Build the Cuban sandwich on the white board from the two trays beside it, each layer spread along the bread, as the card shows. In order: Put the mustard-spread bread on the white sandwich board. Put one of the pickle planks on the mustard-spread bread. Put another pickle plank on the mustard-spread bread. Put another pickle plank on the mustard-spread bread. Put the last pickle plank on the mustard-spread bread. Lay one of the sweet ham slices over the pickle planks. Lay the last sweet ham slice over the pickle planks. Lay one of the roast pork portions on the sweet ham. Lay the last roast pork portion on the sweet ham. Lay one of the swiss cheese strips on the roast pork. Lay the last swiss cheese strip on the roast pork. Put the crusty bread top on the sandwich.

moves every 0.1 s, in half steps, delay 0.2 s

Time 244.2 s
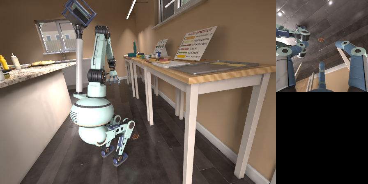C519 R429591600500600499584501553085t500449647i544525646m456525647e428462543

R575570515502538498500
R572576506500538498500
R571582500500536498500
R566584493500534498500
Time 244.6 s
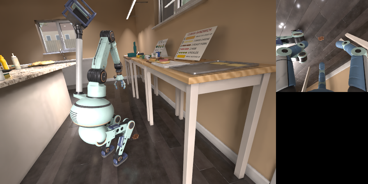C519 R444604603500600499595501531086t500449647i544525646m456525647e436471555

R561588486502534498500
R556590481502530498500
R555592477500530498500
R553590477500530500500
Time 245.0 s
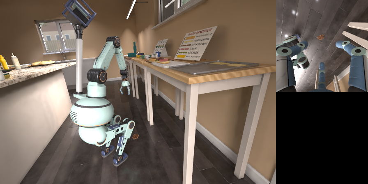C519 R459626599500600500600500503086t500449647i544525646m456525647e446483565

R553592475500530500500
R553590475500528498500
R549592474500526498500
R541594475500524498500
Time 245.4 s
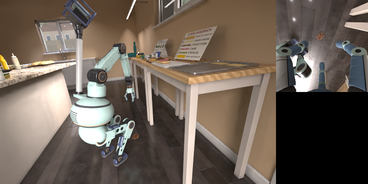C519 R470646594499600499598500481086t500449647i544525646m456525647e457499571

R533598473500522498500
R526602470502520498500
R517600471502516498500
R507602471500512500500
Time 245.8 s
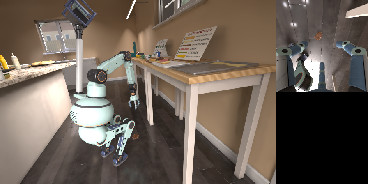C519 R477668588500600500594500466086t500449647i544525646m456525647e466519574

R499602469500508500500
R497596471502508500500
R497592473502506498500
R497594473500506498500
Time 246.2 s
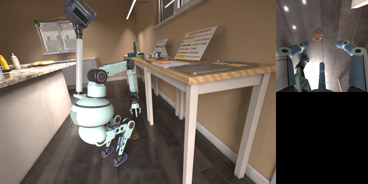C519 R477690582500600500591500459086t500449647i544525646m456525647e471539575

R495596471500508498500
R493596472500506498500
R492592476500504500500
R491584480
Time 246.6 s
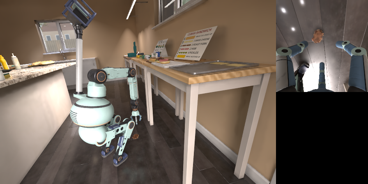C519 R476709577500600500589500455086t500449647i544525646m456525647e472560573

R491574482502502500500
R492566486
R492564488
R492558490
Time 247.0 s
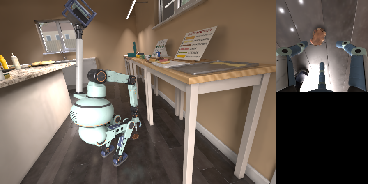C519 R474728573500600500589500454086t500449647i544525646m456525647e470577568

R492554490
R495536493
hold
hold
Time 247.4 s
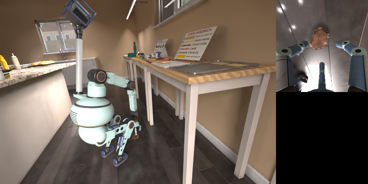C519 R472737571500600500589500454086t500449647i544525646m456525647e466588565

R502500500500500500500
hold
R500500500
hold
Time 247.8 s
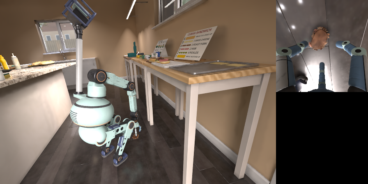C519 R472737571500600500589500454086t500449647i544525646m456525647e466589565

hold
R498514502
R497530504
R497536504500498500500
R497536504
R497534504
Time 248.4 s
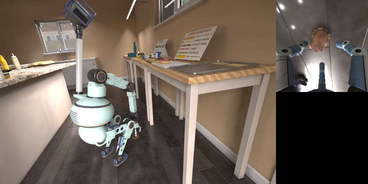C519 R472741572500600499589499454086t500449647i544525646m456525647e464594563

R495532503502498500500
R498520502
hold
R500500500500500500500
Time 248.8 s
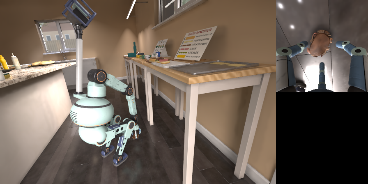C519 R471749572500600500589500455086t500449647i544525646m456525647e460601560

hold
hold
hold
hold
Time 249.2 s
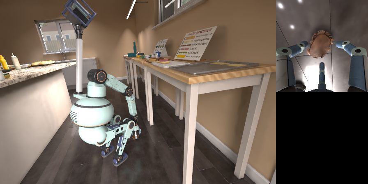C519 R471749572500600500589500455086t500449647i544525646m456525647e460601559

hold
R500508500
R500516500
R500518500
R500518502
R500518500
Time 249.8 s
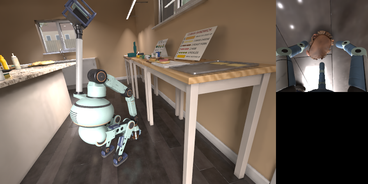C519 R471751572500600500589500455086t500449647i544525646m456525647e459604558

R500516500
R500510500
hold
hold
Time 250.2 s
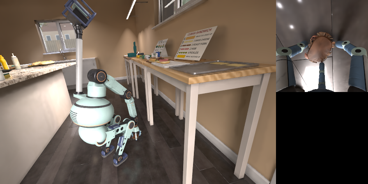C519 R471754573500600499589499455086t500449647i543525646m455525646e457608556

R498504500t500506500i495497501m506497501
R498502500t500512500i489494501m511494501
Rt500512500m511494500
Rt500512500i489494500
Rt500512500i489494500m511494500
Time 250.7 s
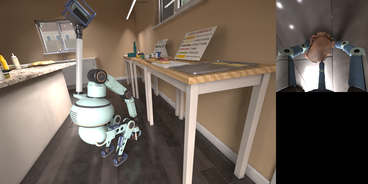C519 R471754573501600500589499455069t500460647i537522647m461522647e457607556

Rt500512500i489493500m511494500
Rt500506500i489493500m511494500
Rt500505499i494496499m512493499
Rt500504499i493496499m506497499
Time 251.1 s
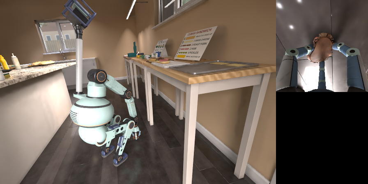C519 R471753573501600500589499455053t500470647i532519648m468518647e457607556

Rm506497499
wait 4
R496502497t500502500i497498499m502498500
R496500497t500505498i493495497m506496498
R498498500t500509497i489493496m510494496
